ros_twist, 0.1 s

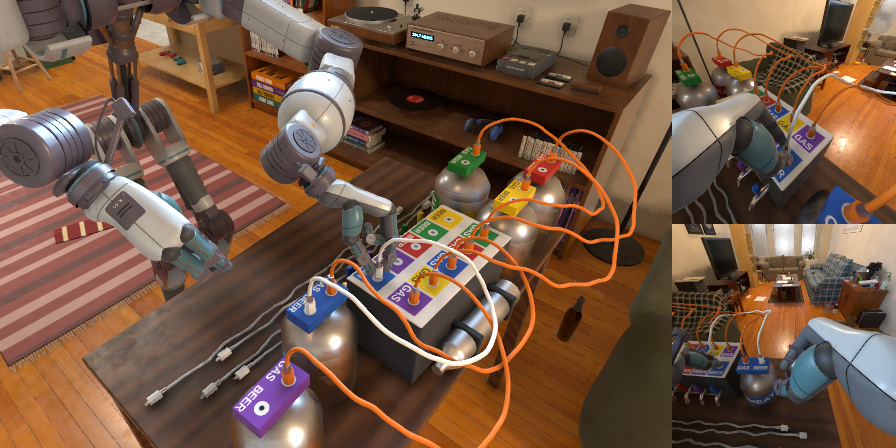R 799 -334 335, 13 53 -84, 97 -23 1, 9, tips 21 37 153, 23 79 155, 9 54 93. L 914 -82 207, 47 -28 -84, -51 -86 1, 0, tips 22 -43 152, 25 -72 154, 9 -56 78. Base. Camera 1249 -584 781, -51 59 -63, 76 65 -1

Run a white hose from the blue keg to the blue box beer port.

right_twist: {linear: {x: 0.000, y: 0.000, z: 0.000}, angular: {x: 0.00, y: 0.00, z: 0.00}}
right_gripper: {position: 0.009}
right_thumb: {thumb_x: 0.000, thumb_y: 0.000, thumb_z: 0.000}
right_index: {index_x: 0.000, index_y: 0.000, index_z: 0.000}
right_middle: {middle_x: 0.000, middle_y: 0.000, middle_z: 0.000}
left_twist: {linear: {x: -0.001, y: 0.001, z: -0.008}, angular: {x: 0.00, y: 0.00, z: 0.00}}
left_gripper: {position: 0.000}
left_thumb: {thumb_x: 0.000, thumb_y: 0.000, thumb_z: 0.000}
left_index: {index_x: 0.000, index_y: 0.000, index_z: 0.000}
left_middle: {middle_x: 0.000, middle_y: 0.000, middle_z: 0.000}
cmd_vel: {linear: {x: 0.000, y: 0.000}, angular: {z: 0.00}}
